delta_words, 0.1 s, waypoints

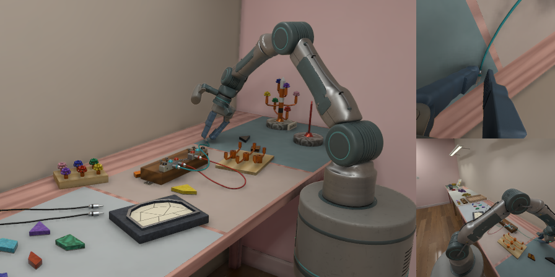R 10 572 1918, -40 91 -8, -90 -40 -16, 15. Base. Camera 604, 1 29 96, 100 -3 0

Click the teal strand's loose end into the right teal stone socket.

R left 3 down 16 ccw 1 close 4 B500500500
